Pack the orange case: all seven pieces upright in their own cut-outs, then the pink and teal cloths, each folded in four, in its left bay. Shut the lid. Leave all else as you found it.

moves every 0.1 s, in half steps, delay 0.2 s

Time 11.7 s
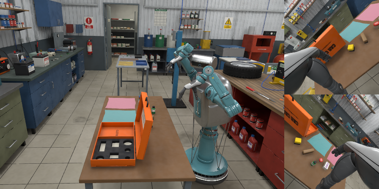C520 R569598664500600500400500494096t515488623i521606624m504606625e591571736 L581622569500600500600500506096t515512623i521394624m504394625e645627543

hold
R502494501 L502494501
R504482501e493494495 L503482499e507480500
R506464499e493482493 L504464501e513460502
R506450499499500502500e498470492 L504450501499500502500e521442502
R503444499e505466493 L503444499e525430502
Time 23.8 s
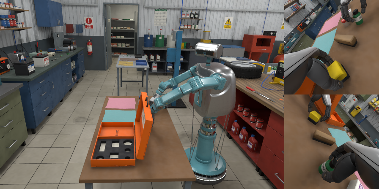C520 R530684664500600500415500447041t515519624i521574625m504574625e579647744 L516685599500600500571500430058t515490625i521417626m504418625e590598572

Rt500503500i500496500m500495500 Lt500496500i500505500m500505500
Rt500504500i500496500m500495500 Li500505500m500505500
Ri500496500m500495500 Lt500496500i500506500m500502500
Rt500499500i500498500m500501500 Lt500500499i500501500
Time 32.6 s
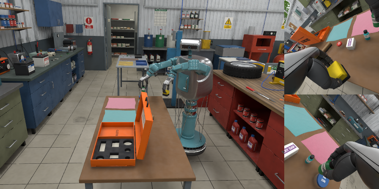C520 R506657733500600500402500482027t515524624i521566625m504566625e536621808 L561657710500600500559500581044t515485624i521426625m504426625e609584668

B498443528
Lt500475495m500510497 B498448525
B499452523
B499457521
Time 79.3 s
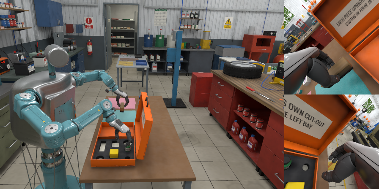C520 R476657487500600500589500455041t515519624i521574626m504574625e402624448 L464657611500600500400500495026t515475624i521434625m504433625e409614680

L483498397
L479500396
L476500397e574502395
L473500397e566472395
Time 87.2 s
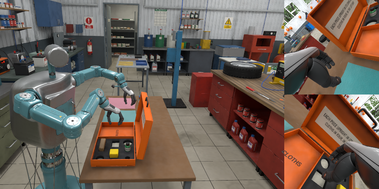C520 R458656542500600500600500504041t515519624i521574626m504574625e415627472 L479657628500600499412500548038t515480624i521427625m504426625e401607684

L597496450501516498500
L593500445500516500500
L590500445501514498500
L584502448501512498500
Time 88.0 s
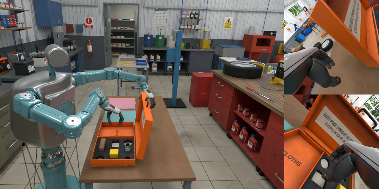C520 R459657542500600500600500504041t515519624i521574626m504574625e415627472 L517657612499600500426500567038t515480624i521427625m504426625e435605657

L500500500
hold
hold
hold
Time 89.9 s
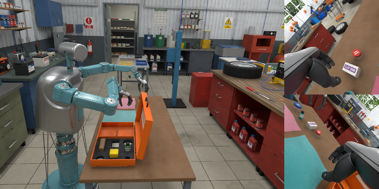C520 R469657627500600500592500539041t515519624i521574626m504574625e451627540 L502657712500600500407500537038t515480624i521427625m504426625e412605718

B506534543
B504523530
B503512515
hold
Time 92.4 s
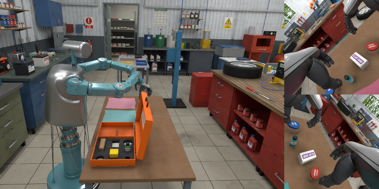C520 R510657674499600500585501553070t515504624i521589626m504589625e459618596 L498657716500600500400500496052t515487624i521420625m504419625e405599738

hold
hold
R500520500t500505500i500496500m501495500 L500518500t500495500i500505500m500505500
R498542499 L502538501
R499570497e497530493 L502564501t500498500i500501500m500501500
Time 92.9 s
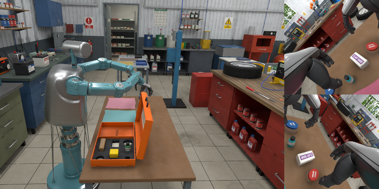C520 R511657675500600500584500554070t515504624i521589626m504589625e459619596 L498657716500600500400500496052t515486624i521420625m504419625e405600738

R501586496t500503500m500499500e495536494 L501582503t500492499i500503500m500501500
R499594497t500510500i500495500m500497500 L499588502t500499500i500501500m500501500
R498586499t500502500i500499500m500499500 L500582500t500495499i500505499m500503499e508536491
R497570501t500498500m499500500 L501568498t500502500i500499500m500501500e507530490
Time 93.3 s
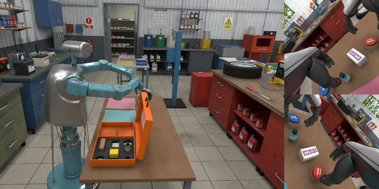C520 R511670674500600500585500553061t515509624i521585626m505585625e458624596 L498669717499600500400499496044t515482624i521423625m504423625e406605737

R500552500m500501500 L502548501t500502500i500499500e506522492
R500528500 L500526500
Rt500499500
hold
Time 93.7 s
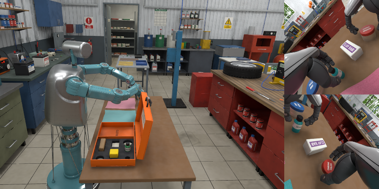C520 R511685674500600500585500553058t515510625i521584626m504584625e456631597 L498683717500600500400500497040t515480624i521425625m504424625e408612735

L500500500
hold
Rt500505500i500496500m500495500 Lt500496500i500504500m500505500
hold
Ri500496500 Lt500496500i500504500m500505500
Rt500504500i500495500m500495500 Lt500496500i500504500m500505500
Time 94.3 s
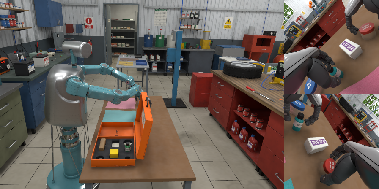C520 R511686674500600500585500553056t515511625i521582626m504582625e455632597 L498685717500600500400500496038t515480624i521426625m504426625e408612735

Rt500504500i500495500m500495500 Li500504500m500505500
Ri500495500m500495500 Lt500497500i500504500m500505500
Rt500504500i500494500m500495500 Lt500497500i500504500m500505500
Rt500504500i500494500m500495500 Lt500496500i500504500m500505500
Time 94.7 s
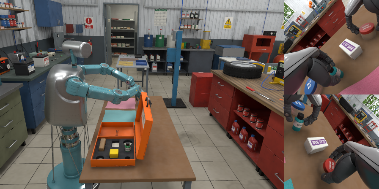C520 R511686674500600500585500553045t516516625i521577626m504576625e455632597 L498685717500600500400500496028t515476624i521431625m504433625e408612735

Rt500504500i500494500m499500500 Li500504500m500505500
Rt500504499i500497499m500499499 Lt500496500i500504500m500505500
Rt500513498i500492498m500497499 Lt500501500i500504500m500499500
Rt501522495i500486496m500493498 Lt500495499i500502499m500502499
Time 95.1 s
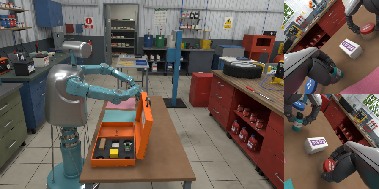C520 R511686674500600500585500553040t516518625i521572626m504573625e455632597 L498684717500600500400500496022t515473624i521435625m504437626e408612735

Rt501520496i500487497 Lt501485496i500507498m500504498
Rt502521495i499486496m500493498 Lt502478493i499511496m500507497
R500490500 L500490500t501484495i499509497
R500472500m500493498 L500472500t501485496i499510497
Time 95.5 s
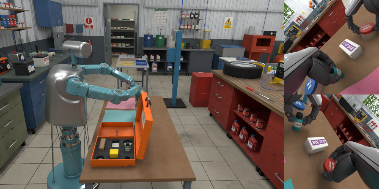C520 R511686674500600500585500553037t515520624i521571625m504572625e455632597 L498685717500600500400500496019t515471624i521437625m504438625e408612735

R502446501t502521495i500485497 L500444500m501507498
R500420500 L498418499
R495404489500496500500t502524494i500484496m501492498 L492406487
R484404474500490500500e526462455 L483412464e487446508
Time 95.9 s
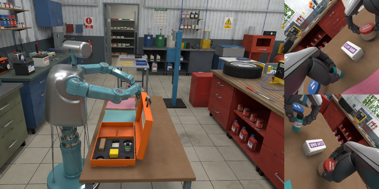C520 R511681674500600500585500553037t515520624i521571625m503572625e456630596 L498679717500600500400500496018t515471624i521437625m504438625e407610736

R468424454500482500500 L470434438500498500500
R451456430499472502500 L458464416
R440484413499464502500 L452488404t501483495i500510497m500507497
R438496410499462502500 L451496401t501481494i500512496m500508496
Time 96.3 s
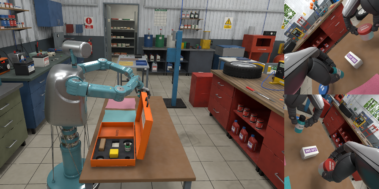C520 R506661668501600500579499561036t515520624i522571625m504572625e462623581 L493660707500600500400500496018t515471624i521437625m504438626e404598738

R438496410501462503500 L451494401t502478493i499513495m500509496e514480483
R435496410501460503500 L451494401499498502500t502477492i499514495
R435498410499460502500e483498394 L451496401
R438498410499462502500 L451496401
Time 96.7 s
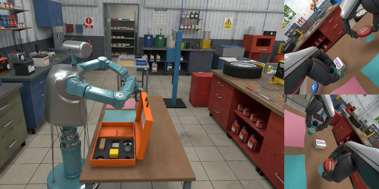C520 R493659649501600501560499580036t515520624i522571625m504572625e462627557 L483659687501600500400501495018t515471624i521438625m504438625e407595735

R437498411498462503500 L451496401
R437496411498462503500 L449496400
R437496411499462502500 L451496401e538486441
R438496410501462503500 L453494405500498500500
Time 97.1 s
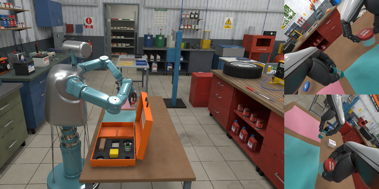C520 R481658632501600500538499592036t515520624i522571625m504572625e457626541 L474658668500600500400500494018t515471624i521438625m504438625e412593729

R439498412501462503500 L460496420
R441498416499464502500 L470498441
R449498429499468502500 L482498466
R462498445499476502500 L493498486t501484495i499509497m501507497
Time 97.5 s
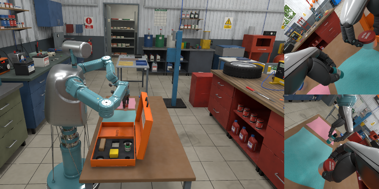C520 R468657614501600501512499599036t515520624i522571625m504572625e447623522 L464657649500600500400500493018t515471624i521438625m504438625e419591716

R478498465499486502500
R490500486
hold
hold
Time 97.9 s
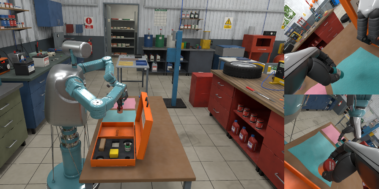C520 R460657602501600500494500600036t515520624i522571625m504572625e439619512 L461657644500600500400500493018t515471624i521438625m504438625e421591713

B500499499
Rt503524494 B500497494
B501494484
L499500497 B501490473
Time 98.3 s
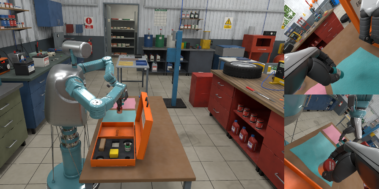C520 R459657601500600500494500600036t516520624i522571625m504572625e438619511 L462657643500600500400500494018t515471624i521438625m504438625e422591712

B501485462
B502481452
B502478444
B502476437
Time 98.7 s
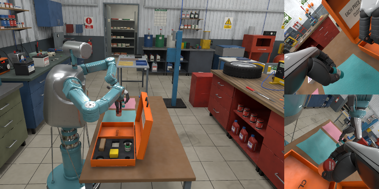C520 R459657586500600500504500600036t516520624i522571625m504571625e431619501 L465657628500600500400500503018t515471624i521438625m504438625e430591703

B502474431
B502472427
B502471425
B502470424
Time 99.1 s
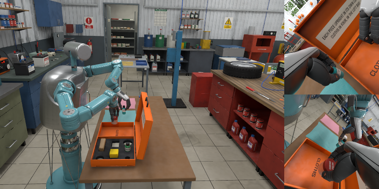C520 R454657555500600500524500597036t516520624i522571625m504571625e411619478 L469657595500600500403500524018t515471624i521438625m504438625e448591676

B501471425
B501472427
B502474432
B502476438
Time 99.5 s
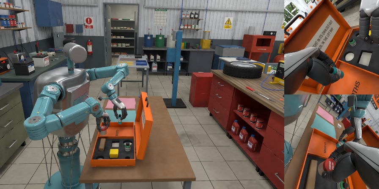C520 R440657520500600500546500589036t516520624i522571625m504571625e380619456 L464657556500600500411500546018t515471624i521438625m504438625e463591640

B502479446
B502483454
B501486464
B501490474
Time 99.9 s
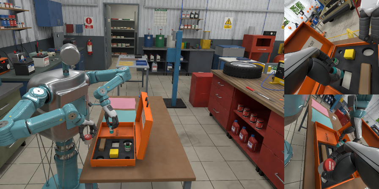C520 R424657496500600500561500579036t516520624i522571625m504571625e351619444 L453657526500600500421500561018t515471624i521438625m504438625e468591608

B501495485
hold
hold
hold
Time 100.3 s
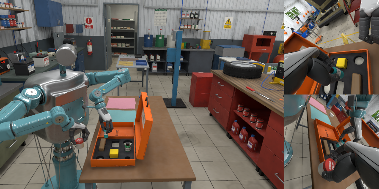C520 R417657488500600500567500574036t516520624i522571625m504571625e338619440 L448657516500600500425500567018t515471624i521438625m504438625e469591593

hold
L515500488
L535500478
L560500461
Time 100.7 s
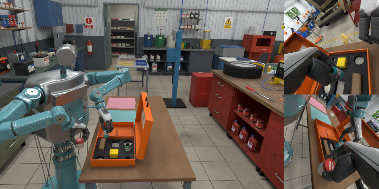C520 R417657488500600500567500575036t516520624i522571625m504571625e338619440 L450657516500600500425500566018t515471624i521438625m504438625e469592594

L577500448
L588500442501500498500t501483495i499510497e493510478
L592500439t501481494i499511496m500508497e489510470
L591512441t502479493i499513495m500509496e488524465
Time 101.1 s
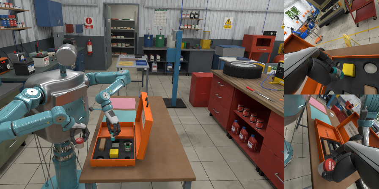C520 R417657488500600500567500575036t516520624i522571625m504571625e338619440 L465657506500600501425499566018t515471624i521438625m504438625e468594591

L582528447t502478492i499514495e485534461
L555556465
L527574482
L509572494
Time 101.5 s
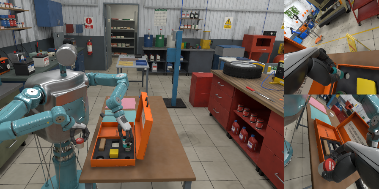C520 R417657488500600500567500575036t516520624i522571625m504571625e338619440 L480661496500600501425499566018t515471624i521438625m504438625e466598585

L504554498
L500528500t501481494i500512496m501508497
L498510499t500485496i500509497m501507497
hold
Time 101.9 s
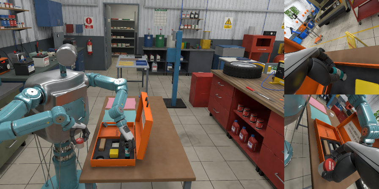C520 R417657488500600500567500575036t516520624i522571625m504571625e338619440 L482675495501600501425500566018t515471624i521438625m504438625e465608582

hold
hold
L501500503503500499500
L502502504
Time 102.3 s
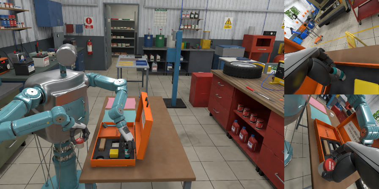C520 R417657488500600500567500575036t516520624i522571625m504571625e338619440 L482675494501600501425500566018t515472624i521438625m504438625e465608582

L502508501
L502514501
L500520500
L500524500
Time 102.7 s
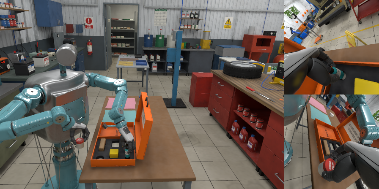C520 R417657488500600500567500575036t516520624i522571625m504571625e338619440 L482676495501600502425499566018t515472624i521438625m504438625e464609582

L500524500
L500522500e498506496
L500516500
L500508500
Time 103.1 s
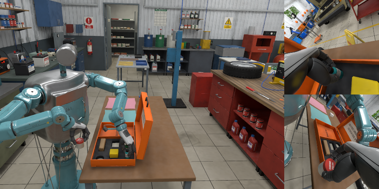C520 R417657488500600500567500575036t516520624i522571625m504571625e338619440 L482681495501600502425499566018t515472624i521438625m504438625e464612581

hold
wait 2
Lt501492498i500504499m500503499
Lt499500500i500501500m500501500
Lt500501500i500499500m500499500
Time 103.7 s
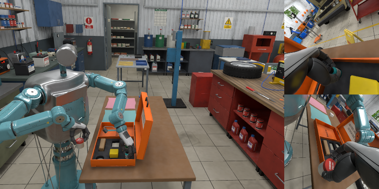C520 R417657488500600500567500575036t516520624i522571625m504571625e338619440 L482682495501600502425499566018t515472624i521438625m504438625e464612581

Lt500502500i500498500m500498500
Li500497500m500497500
Lt500502500i500497500m500497500
Lt500504500i500495500m500493500
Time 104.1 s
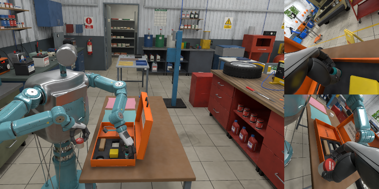C520 R417657488500600500567500575036t516520624i522571625m504571625e338619440 L482682495501600502425499566023t515474624i521436625m504436626e464612581

Lt500503500
Li500496500
hold
L500490500
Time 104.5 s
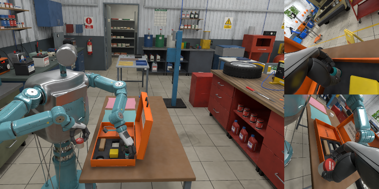C520 R417657488500600500567500575036t516520624i522571625m504571625e338619440 L482682495501600502425499566031t515477624i521431625m504430626e464612581

L500474500
R511500502 L500448500
R527500506 L502424501
R553500512498500499500 L499414516500506500500e514446526
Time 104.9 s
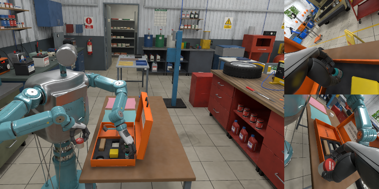C520 R417657488500600500567500575036t516520624i522571625m504571625e338619440 L482679495501600502425499566033t515477624i521430625m504429626e464611581

R578500517499500497500 L493420542500514500500e525442556
R593510520498500496500 L489442570499520502500
R591530519 L485470594501526503500
R568554515 L482490604501530503500
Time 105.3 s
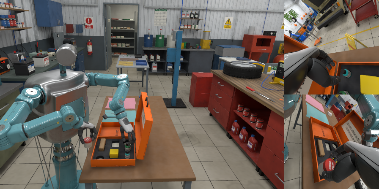C520 R430657491501600500567500575036t516520624i522571625m504571625e350623441 L481662501502600501430500571033t515477624i521430625m504429626e467600587

R536574508499502497500 L483496607502532501500e523488619
R511578502 L480496607502532501500e512488617
R500564500 L480496607501532503500e503492620
R498542499 L483498607501532503500
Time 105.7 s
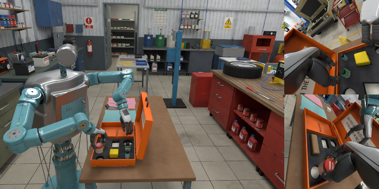C520 R442669493502600499567500574036t516520624i522571625m504571625e363630445 L478659522502600501447500585033t515477624i521430625m504429626e474596611

L483498607501532503500
R500504500 L482498609501532503500
L482496609501532503500
L482496604502530501500
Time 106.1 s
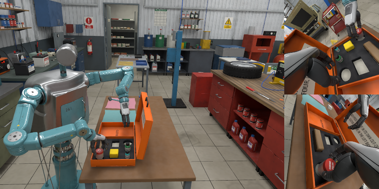C520 R442677493503600499567499574036t516520624i522571625m504571625e361633446 L474658547501600500470500595033t515477624i521430625m504429626e472596642

L483496600502530501500
L485498586501526503500
L489500565499518502500
L493502539502512501500
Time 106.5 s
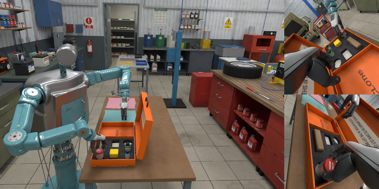C520 R442677493503600499567499574036t516520624i522571625m504571625e361633446 L470657568500600500491500600033t515477624i521430625m504429626e462600663

L497502515502506501500
L501500503
hold
hold
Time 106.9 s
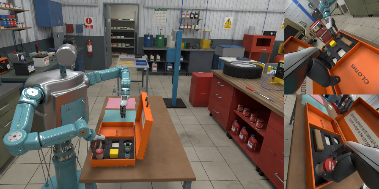C520 R442677493503600499567499574036t516520624i522571625m504571625e361633446 L469657573500600500496500600033t515477624i521430625m504429626e459601668

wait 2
R499500502
R499502504
R501508503
R502514501
R500520500
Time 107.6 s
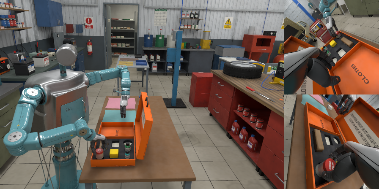C520 R442677494503600499567499574036t516520624i522571625m504571625e361634446 L470657573500600500496500600033t515477624i521430625m504429626e459601668

R500524500
R500524500
R500522500
R500514500
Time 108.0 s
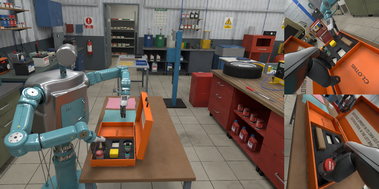C520 R442681493503600499567499574036t516520624i522571625m504571625e361635446 L470657573500600500496500600033t515477624i521430625m504429626e459601668

R500508500t501524494i498484496
hold
hold
Rt501519496i499488497m501494499
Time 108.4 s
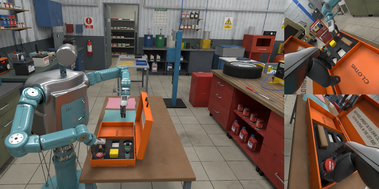C520 R442684493503600499567499574036t516520624i521571625m504571625e361637447 L470657573500600500496500600033t515477624i521430625m504429626e459601668

Rt500506499i500496499m500498499
Rt500499500i501500500m500501500
Rt500499500i501501500m500501500
Rt500498500i500502500m500502500
Rt500498500i500502500m500502500
Rt500495500i500507500m500506500
Ri500506500
Rt499498500
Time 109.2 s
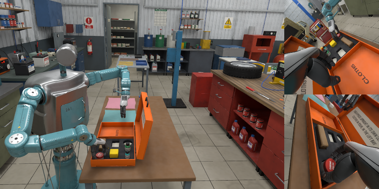C520 R442684493503600499567499574043t516517624i521574625m504574625e361637447 L470657573500600500496500600033t515477624i521430625m504429626e459601668

hold
R500498500m500501500 L501500503500498500500
R500484500 L503500517500494500500
R500468500 L505500535500486500500
R500444500 L507500558500476500500
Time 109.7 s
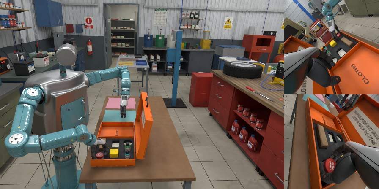C520 R442684493503600499567499574051t515514624i521580625m504579625e361637447 L470657573500600500495500600033t515477624i521430625m504429626e459601668

R501426503 L509500576500470500500
R502414511 L512500588500466500500
R502416526500498500500e526464494 L514500594500462500500
R506436552 L512500596502462501500
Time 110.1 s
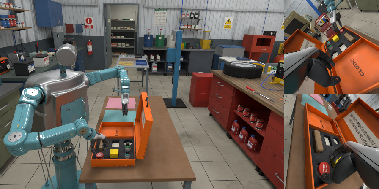C520 R442671494503600498567499574051t515514624i521580625m504580625e363631445 L472657587500600499477501597033t515477624i521430625m504429626e446605682

R509460576501498503500 L514500594502462501500e407536543
R511478590502498504500 L515500592502464501500
R512488596 L517502592500464500500
R512492593502498501500 L534502586500462500500
